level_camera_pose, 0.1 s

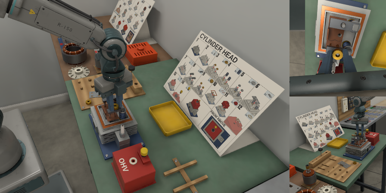R -72 511 533, 1 100 0, 76 0 64, 21. Base. Camera 1454, 3 66 75, 100 -5 0
R482628383501600500576500564021 B500500500

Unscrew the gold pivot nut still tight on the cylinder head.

R482628384501600500562500578009
